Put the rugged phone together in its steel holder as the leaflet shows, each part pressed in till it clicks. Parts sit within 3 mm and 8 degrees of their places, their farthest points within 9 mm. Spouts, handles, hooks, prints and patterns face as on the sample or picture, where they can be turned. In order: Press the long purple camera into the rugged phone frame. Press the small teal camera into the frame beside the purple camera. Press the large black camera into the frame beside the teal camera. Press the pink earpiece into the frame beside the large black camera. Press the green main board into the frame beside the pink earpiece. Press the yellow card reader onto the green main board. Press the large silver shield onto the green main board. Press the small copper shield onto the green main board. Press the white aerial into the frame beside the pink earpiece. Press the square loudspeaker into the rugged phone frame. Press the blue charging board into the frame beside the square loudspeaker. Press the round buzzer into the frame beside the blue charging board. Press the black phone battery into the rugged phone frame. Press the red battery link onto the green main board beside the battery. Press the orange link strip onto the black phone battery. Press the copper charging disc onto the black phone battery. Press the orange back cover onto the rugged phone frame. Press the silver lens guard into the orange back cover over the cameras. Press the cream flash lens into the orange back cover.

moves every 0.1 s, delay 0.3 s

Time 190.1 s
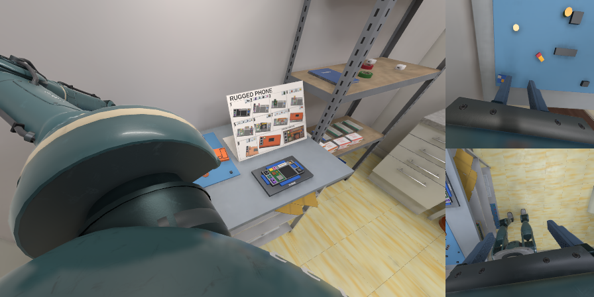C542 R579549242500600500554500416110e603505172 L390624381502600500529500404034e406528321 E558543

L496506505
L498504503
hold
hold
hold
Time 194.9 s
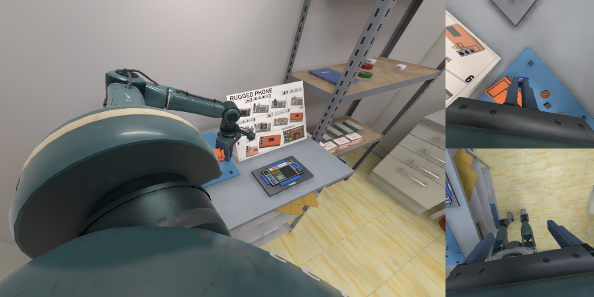C542 R579549242500600500554500416110e603505172 L511621371501600500439500421009e444545353 E558543

L567501497500515499500
L567501498501515500500
L565501499501514500500
L562501499501512499500
L555504499501510499500
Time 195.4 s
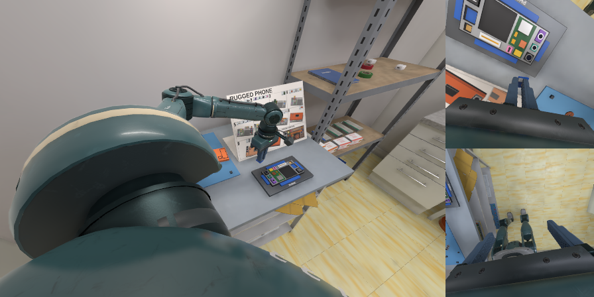C542 R579549242500600500554500416110e603505172 L546621369501600500420500440009e476556357 E558543

L545508500500507499500
L531511501
L517511501501501500500
L506509501501500500500
L501506500
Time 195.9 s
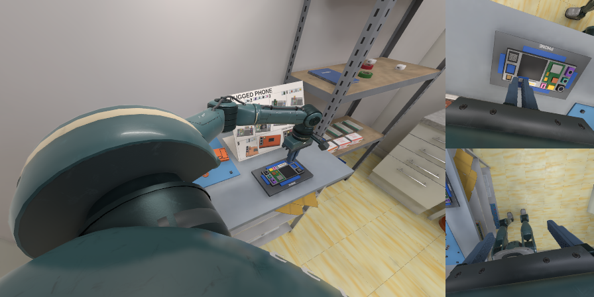C542 R579549242500600500554500416110e603505172 L574624369501600499410500456009e503559349 E558543

L500503500
hold
hold
hold
hold
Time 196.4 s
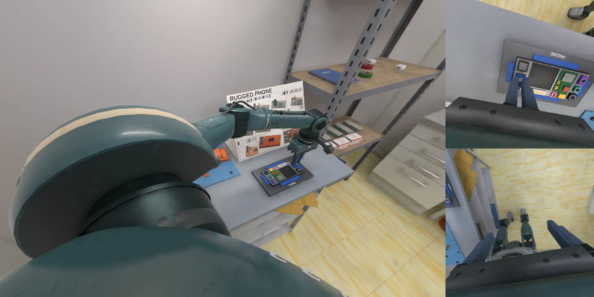C542 R579549242500600500554500416110e603505172 L577627369501600500410501456009e505560348 E558543

hold
L502501501498501504500
L503502502497501508500
L504503501496501510500
L503503501497501508500
L502504500
L500504500500500501500
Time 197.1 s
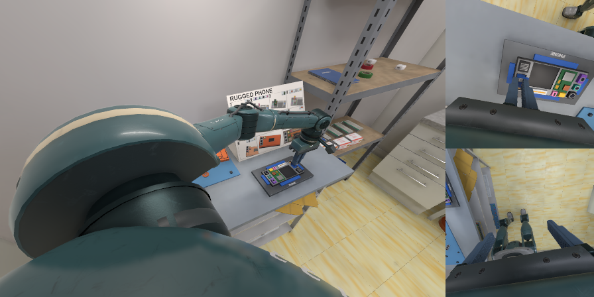C542 R579549242500600500554500416110e603505172 L578628370492600496410491457009e514560343 E558543

L499503501
L500502500
hold
hold
hold
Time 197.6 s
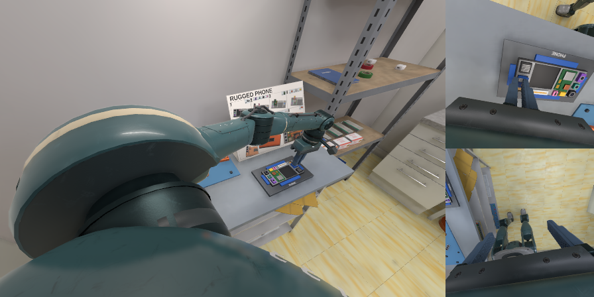C542 R579549242500600500554500416110e603505172 L578629370488599494410487458009e519559339 E558543

L500501500
L500502500
L500503500
hold
hold
L500501500
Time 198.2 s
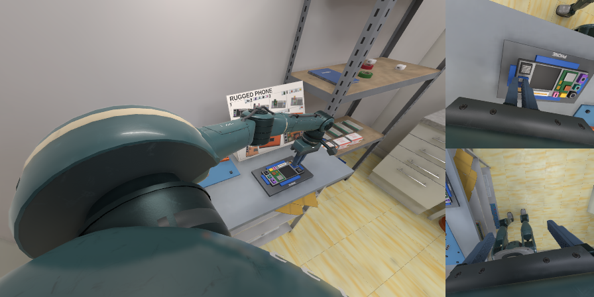C542 R579549242500600500554500416110e603505172 L578630370488599494410487458009e519560339 E558543

hold
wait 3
L500501500500500500510
L500501500500500500505
hold
hold
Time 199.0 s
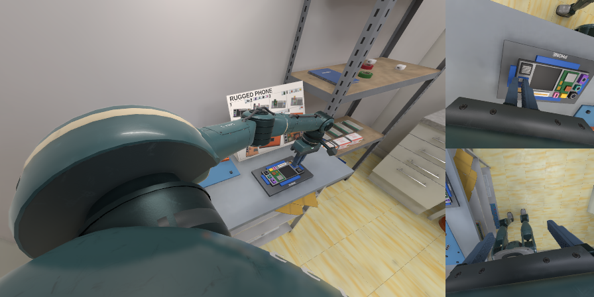C542 R579549242500600500554500416110e603505172 L578630370488599494410487458013e520560338 E558543

hold
L500500501502500497500
L500499501503499493500
L499499500503499491500e471500521
L499499500503499492500
L500500499502500495500
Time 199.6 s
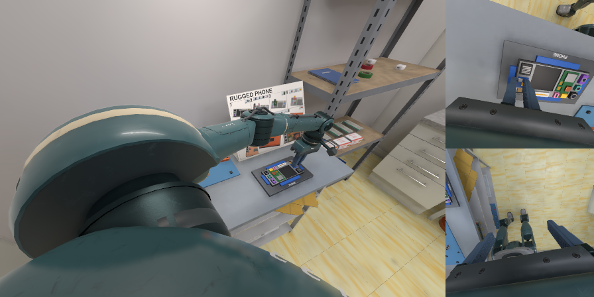C542 R579549242500600500554500416110e603505173 L578630370491600496410490458014e515561342 E558543

L501502499
L501506500
L500510500
L500514500
L500518500500500500500
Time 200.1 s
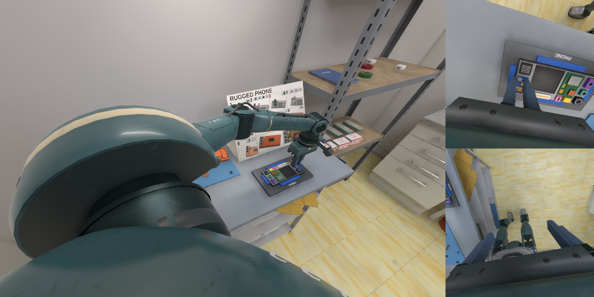C542 R579549242500600500554500416110e603505173 L578630370500600500410500457015e508561346 E558543

L500518500
L500516500
L500509500
L500501500
L500493500
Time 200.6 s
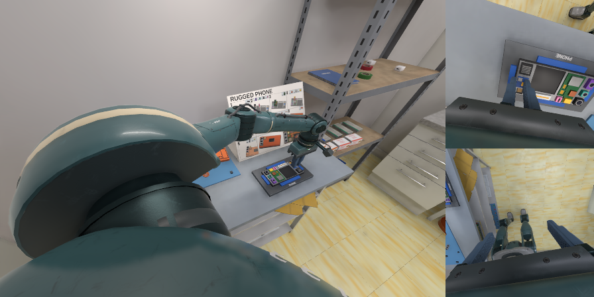C542 R579549242500600500554500416110e604505173 L579631370501600500410501456015e510561346 E558543

L501488500
L501488500
L500493500
hold
L500499500
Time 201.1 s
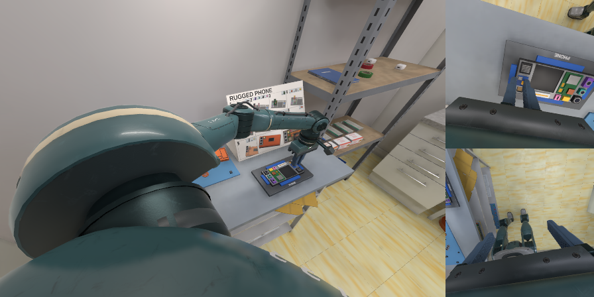C542 R579549242500600500554500416110e603505172 L578627369501600500410500457014e507559347 E558543

hold
hold
hold
L497495500500500500512
L491489500
L476489498
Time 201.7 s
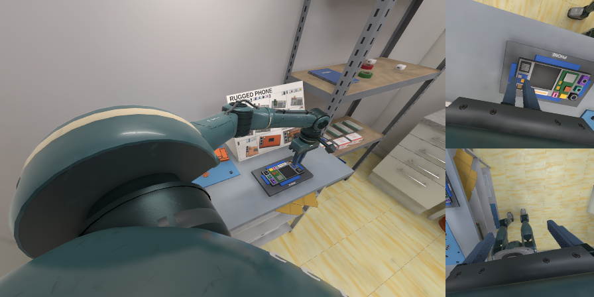C542 R579549242500600500554500416110e603505172 L578626369501600500410500457014e507559347 E558543

L460493497
L445498496
L438500496
L434500497e434488511
L432500497
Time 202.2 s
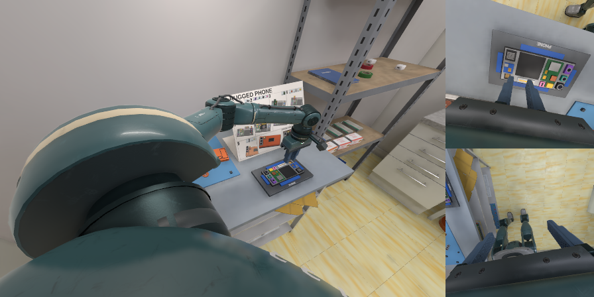C542 R579549242500600500554500416110e603505172 L563622368501600501410501457026e489558354 E558543

L432500498
L432501499
L432500500
L433500501499501500500
L433500502
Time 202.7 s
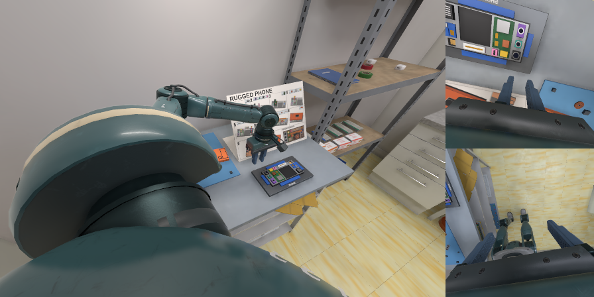C542 R579549242500600500554500416110e603505172 L528622367501600501410501457026e455550356 E558543

L432500503
L432500504
L433499505e463468473
L433499506e468471472
L434500506e473473472
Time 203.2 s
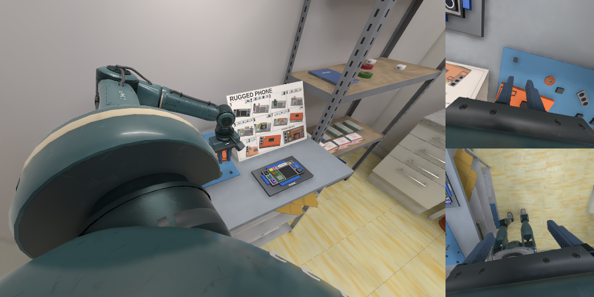C542 R579549242500600500554500416110e603505172 L493622368501600500409501458026e429534346 E558543

L433500508e478473473
L434500508e482480475
L436502509e484487478
L440505509
L450509508
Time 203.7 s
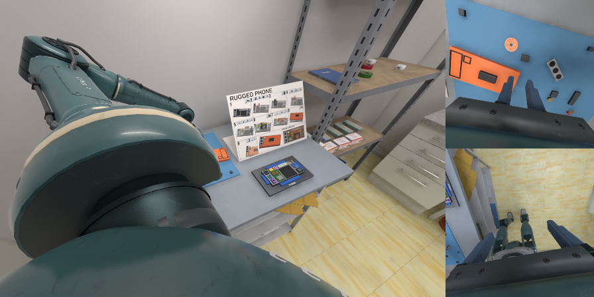C542 R579549242500600500554500416110e603505172 L458622371501600500410501457026e415519331 E558543

L462512506
L477512504
L489510502
L496507501
L498504500
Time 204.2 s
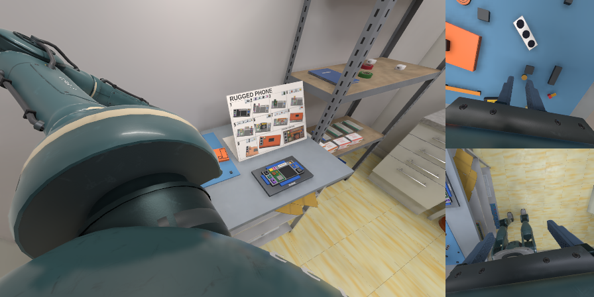C542 R579549242500600500554500416110e603505172 L435627375501600500410501457026e412519326 E558543

hold
L500500500
hold
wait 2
L500506500
L499511500501501500500
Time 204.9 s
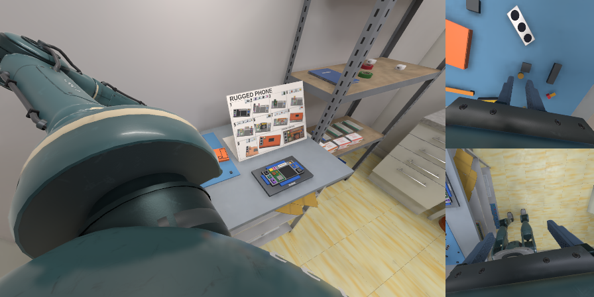C542 R579549242500600500554500416110e603505172 L433629375501600500409501458026e412520327 E558543

L499513500
L500510501
L500507500
L500505500
hold
hold
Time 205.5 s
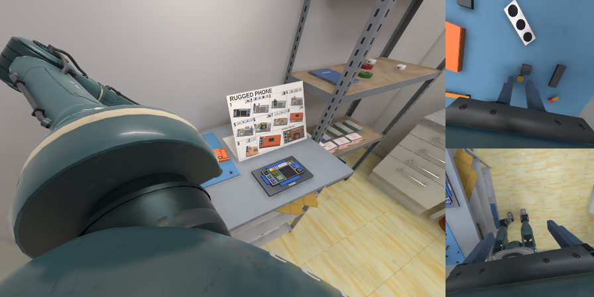C542 R579549242500600500554500416110e603505172 L433634375501600501409501458026e413522330 E558543

hold
L500500500500500500474
hold
hold
hold
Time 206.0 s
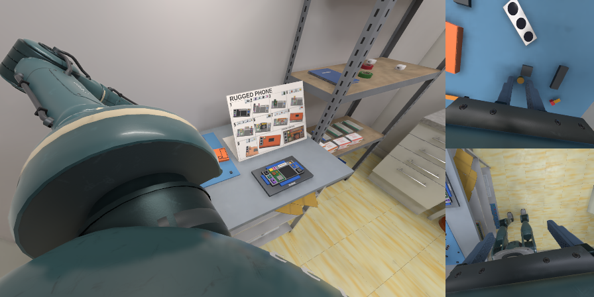C542 R579549242500600500554500416110e603505172 L433635375501600501409501458021e413522330 E558543

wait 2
L500496500
L500489500
L507480498
L519472494
L535472490
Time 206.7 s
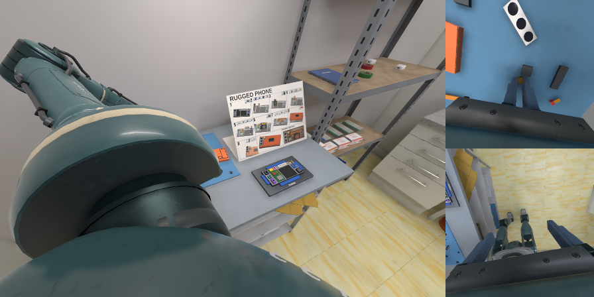C542 R579549242500600500554500416110e603505172 L433634375501600501409501458012e413521329 E558543

L551480486
L562489485499499500500
L567496485
L568500487
L568501489
